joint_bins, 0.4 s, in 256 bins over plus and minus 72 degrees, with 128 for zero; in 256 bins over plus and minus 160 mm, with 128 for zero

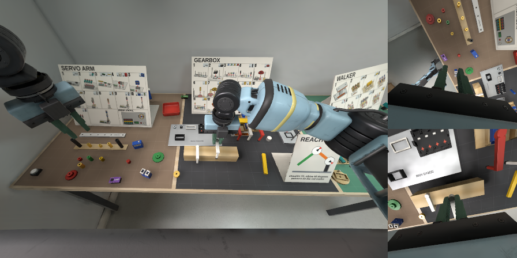R joints 105 27 -82 100 80 -94 -106, 492 -93 889, 1 0 -100, -3 -100 0, 13. L joints 118 66 -73 117 99 -105 -75, 431 327 1026, 0 -1 -100, 80 -60 1, 24. Torso joints 404. Base. Head 0 49. Camera 193 0 1305, 66 0 -76, 0 -100 0

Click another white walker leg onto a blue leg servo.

140 127 135 125 140 118 140 14 128 128 128 128 128 128 128 56 128 128 128 128 128 128
